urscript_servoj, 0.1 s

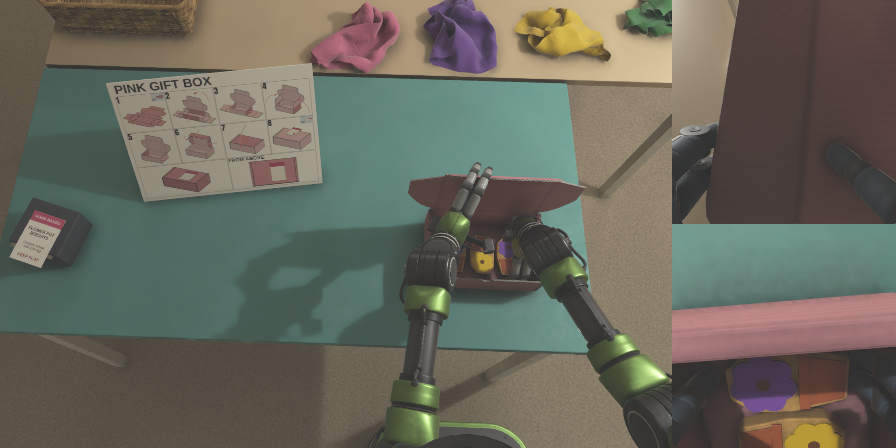R joints -22 14 62 -21 -41 -146, 567 -52 19, -1 0 -100, -100 0 1, 99, tips 0 -59 146, 12 57 147, -12 58 147. L joints -8 -3 94 21 -43 -27, 638 69 242, 90 -44 2, 2 -2 -100, 67, tips 0 41 145, 12 -44 147, -12 -41 147. Torso joints 774. Base. Camera 132 321 1309, 36 2 -93, 4 -100 0
servoj([-0.3829, 0.2413, 1.0885, -0.3746, -0.7092, -2.5518]) # right
rq_move(54) # right
set_thumb([0.000, -0.059, 0.146]) # right
set_index([0.012, 0.057, 0.147]) # right
set_middle([-0.012, 0.058, 0.147]) # right
servoj([-0.1438, -0.0547, 1.6411, 0.3740, -0.7509, -0.4751]) # left
rq_move(120) # left
set_thumb([0.000, 0.041, 0.145]) # left
set_index([0.012, -0.044, 0.147]) # left
set_middle([-0.012, -0.041, 0.147]) # left
set_torso([0.774])
set_base([0.000, 0.000, 0.0000])

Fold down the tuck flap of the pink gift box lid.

servoj([-0.3824, 0.2387, 1.0788, -0.3816, -0.6938, -2.5440]) # right
rq_move(52) # right
set_thumb([0.000, -0.058, 0.146]) # right
set_index([0.012, 0.058, 0.147]) # right
servoj([-0.1496, -0.0584, 1.4574, 0.7584, -0.4019, -0.8550]) # left
rq_move(114) # left
set_thumb([0.000, 0.045, 0.146]) # left
set_index([0.012, -0.041, 0.147]) # left
set_base([0.000, 0.000, -0.0001])
